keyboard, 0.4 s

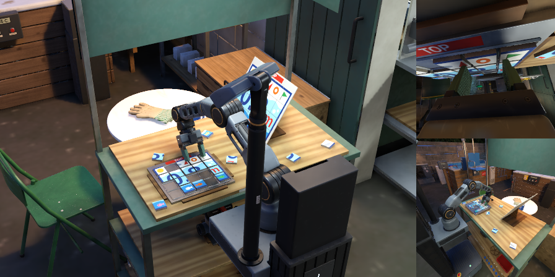R -64 1356 1827, 28 80 -53, 88 1 47, 62. Base. Camera 1419, 0 57 82, 100 1 0

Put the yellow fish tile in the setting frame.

> d8 r30 w39 i6 e11 j2
